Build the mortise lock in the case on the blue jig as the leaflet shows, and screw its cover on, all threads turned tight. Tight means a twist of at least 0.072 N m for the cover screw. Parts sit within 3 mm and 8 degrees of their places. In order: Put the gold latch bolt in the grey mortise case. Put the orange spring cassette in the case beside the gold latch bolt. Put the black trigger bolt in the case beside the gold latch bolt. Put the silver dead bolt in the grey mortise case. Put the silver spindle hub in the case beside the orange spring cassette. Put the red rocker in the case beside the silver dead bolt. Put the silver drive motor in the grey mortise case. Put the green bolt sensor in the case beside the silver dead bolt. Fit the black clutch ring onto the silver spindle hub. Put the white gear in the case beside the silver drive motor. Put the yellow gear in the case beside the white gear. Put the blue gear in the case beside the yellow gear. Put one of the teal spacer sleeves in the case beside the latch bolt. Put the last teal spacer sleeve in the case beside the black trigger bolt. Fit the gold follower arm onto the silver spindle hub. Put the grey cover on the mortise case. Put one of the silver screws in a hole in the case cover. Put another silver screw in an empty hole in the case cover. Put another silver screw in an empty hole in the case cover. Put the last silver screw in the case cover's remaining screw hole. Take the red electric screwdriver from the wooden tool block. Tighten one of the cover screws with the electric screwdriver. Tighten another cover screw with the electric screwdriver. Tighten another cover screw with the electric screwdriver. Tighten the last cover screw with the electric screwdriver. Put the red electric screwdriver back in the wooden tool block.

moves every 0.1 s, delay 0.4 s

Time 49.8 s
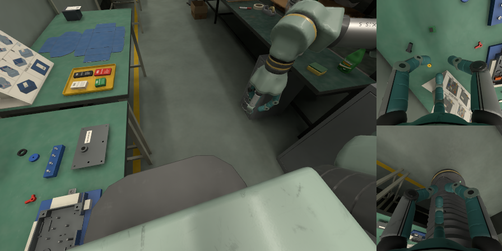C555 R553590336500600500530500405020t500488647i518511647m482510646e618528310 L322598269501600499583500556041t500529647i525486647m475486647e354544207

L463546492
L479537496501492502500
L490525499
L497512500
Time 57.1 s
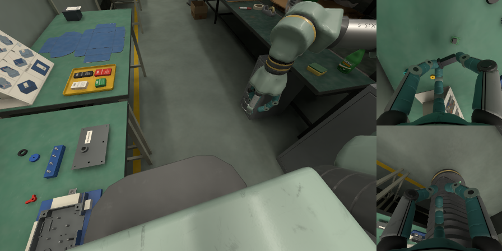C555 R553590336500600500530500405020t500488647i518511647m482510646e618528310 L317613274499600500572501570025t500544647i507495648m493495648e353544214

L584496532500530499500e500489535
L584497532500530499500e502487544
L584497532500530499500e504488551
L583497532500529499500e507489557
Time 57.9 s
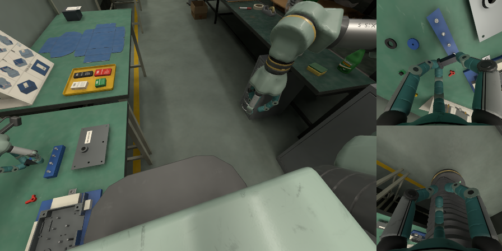C555 R553590336500600500530500405020t500488647i518511647m482510646e618528310 L366611295499600500599501516025t500544647i507495648m493495648e353539227

L583497532500530500500
L583497532500530500500
L583497532500530499500
L583497532500530499500
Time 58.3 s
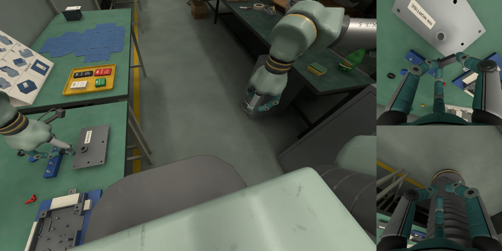C555 R553590336500600500530500405020t500488647i518511647m482510646e618528310 L393611306500600500598500482025t500544647i507495648m493495648e358535250

L583497532500530499500
L583497531500530499500
L583497531500530499500
L582497531501528499500
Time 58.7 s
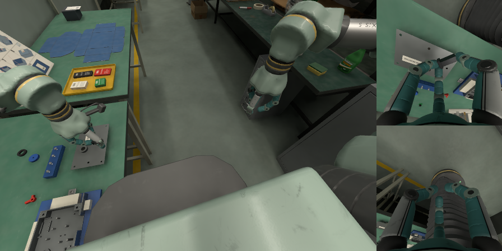C555 R553590336500600500530500405020t500488647i518511647m482510646e618528309 L414610315499600500590501456025t500544647i507495648m493495648e366533267

L579498530501522499500
L574499528501515499500
L563500524
L550502518500504500500
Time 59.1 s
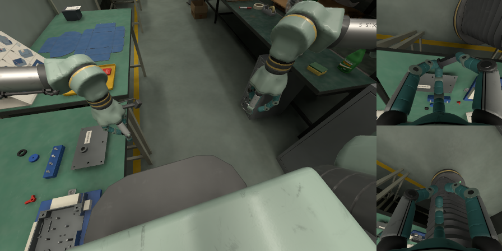C555 R553590336500600500530500405020t500488647i518511647m482510646e618528309 L439610325500600500572500431025t500544647i507495648m493495648e382532287

L532503512
L518503506
L508502502
L503501500501500499500
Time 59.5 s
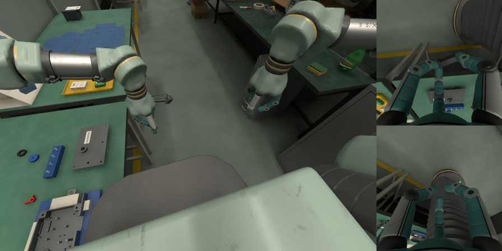C555 R553590336500600500530500405020t500488647i518511647m482510646e618528309 L463610335500600500557500418025t500544647i507495648m493495648e405533303

hold
L500499499
hold
hold
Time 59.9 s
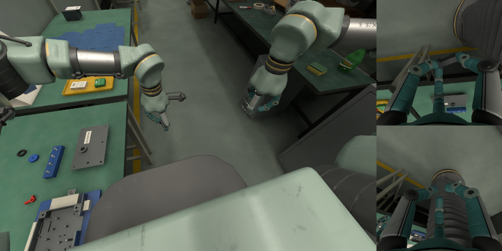C555 R553590336500600500530500405020t500488647i518511647m482510646e618528309 L469611337500600500556500417025t500544647i507495648m493495648e409533305

hold
hold
L497499498
hold
L497500498
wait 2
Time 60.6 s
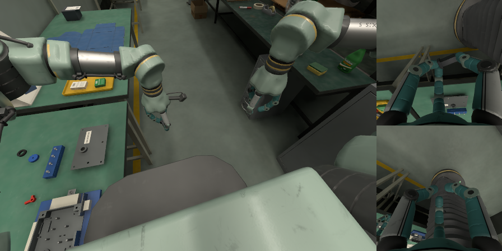C555 R553590336500600500530500405020t500488647i518511647m482510646e618528309 L470611337500600500556500417025t500544647i507495648m493495648e409534305

hold
hold
B498498505
B492495517
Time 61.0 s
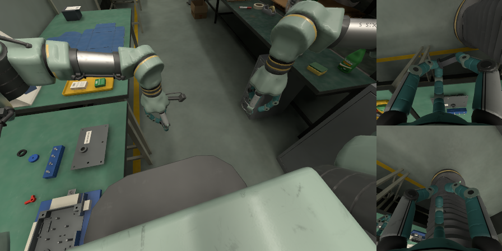C555 R553590336500600500530500405020t500488647i518511647m482510646e618528309 L469611337500600500556500417025t500544647i507495648m493495648e409534305

B484489533
B477484549
B472479562
B467476571
B465474576
